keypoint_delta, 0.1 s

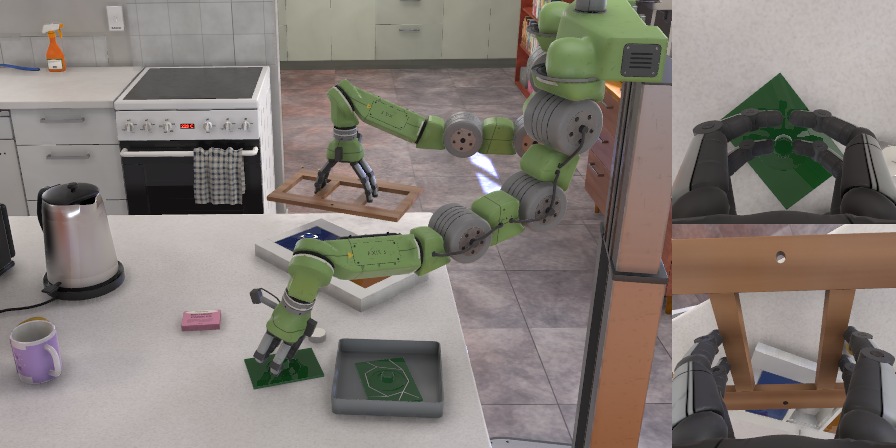R 16 814 1977, 0 100 1, 92 0 -40, 126, tips 18 -74 146, 18 73 146, -18 73 146, -18 -73 146. L -133 905 1331, -33 93 14, 39 0 92, 6, tips 19 12 128, 18 -9 127, -18 -17 130, -18 17 130. Base. Camera 918, -1 42 91, 100 1 0

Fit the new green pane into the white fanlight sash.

R500499500510500496491500504t500519504i500463506m500464506r500544506 L500484499497501497501501505t500500500i500500500m500507496r500492496 B500500500
